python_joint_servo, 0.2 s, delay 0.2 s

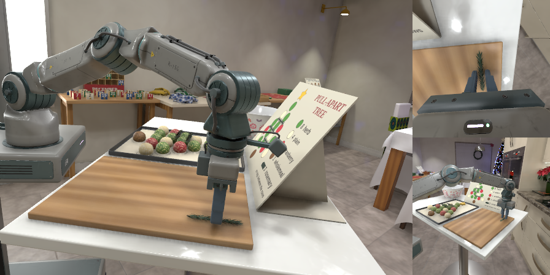R joints 35 62 -29 46 26 76 -40, 546 -495 33, 0 0 -100, -28 -96 0, 18. Torso joints 507. Base. Camera 412 -912 303, 22 93 -28, 97 -20 10
arm.servo_j([0.604, 1.086, -0.514, 0.809, 0.460, 1.334, -0.691])
arm.gripper.move(0.018)
torso.move(0.507)
base.move(0.000, 0.000, 0.000)

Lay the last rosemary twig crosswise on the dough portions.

arm.servo_j([0.564, 1.039, -0.569, 0.853, 0.491, 1.357, -0.679])
arm.gripper.move(0.017)
